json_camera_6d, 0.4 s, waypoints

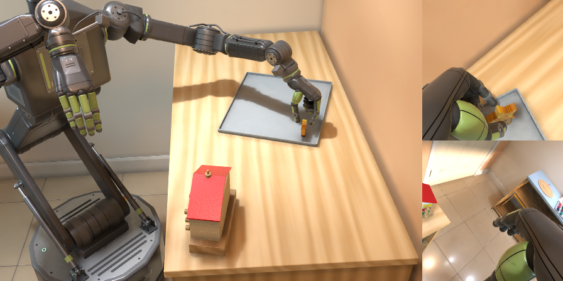R -271 -58 1147, 4 79 61, 43 54 -73, 96, tips 15 -12 123, 21 106 124, 4 106 125, -13 107 122, -28 104 102. L 292 -64 1607, -4 92 39, -95 -16 26, 14, tips 15 -26 124, 15 -67 125, 6 -43 74, -10 -40 66, -22 -39 60. Base. Camera 1000, -4 -79 -61
{"right": {"position": [-0.271, -0.058, 1.147], "rotation": [0.904, -0.288, 0.316, 0.426, 0.540, -0.726], "gripper": 0.096, "thumb": [0.015, -0.012, 0.123], "index": [0.021, 0.106, 0.124], "middle": [0.004, 0.106, 0.125], "ring": [-0.013, 0.107, 0.122], "little": [-0.028, 0.104, 0.102]}, "left": {"position": [0.292, -0.064, 1.607], "rotation": [-0.303, 0.365, -0.880, -0.952, -0.156, 0.263], "gripper": 0.014, "thumb": [0.015, -0.026, 0.124], "index": [0.015, -0.067, 0.125], "middle": [0.006, -0.043, 0.074], "ring": [-0.010, -0.040, 0.066], "little": [-0.022, -0.039, 0.060]}, "base": [0.000, 0.000, 0.000]}

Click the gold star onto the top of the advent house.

{"right": {"position": [-0.272, -0.058, 1.147], "rotation": [0.904, -0.289, 0.315, 0.426, 0.541, -0.725], "gripper": 0.096, "thumb": [0.015, -0.012, 0.123], "index": [0.021, 0.106, 0.124], "middle": [0.004, 0.106, 0.125], "ring": [-0.013, 0.107, 0.122], "little": [-0.028, 0.104, 0.102]}, "left": {"position": [0.290, -0.042, 1.614], "rotation": [-0.307, 0.364, -0.879, -0.951, -0.158, 0.266], "gripper": 0.001, "thumb": [0.015, -0.036, 0.124], "index": [0.016, -0.058, 0.125], "middle": [0.006, -0.043, 0.074], "ring": [-0.010, -0.040, 0.066], "little": [-0.021, -0.039, 0.060]}, "base": [0.000, 0.000, 0.000]}
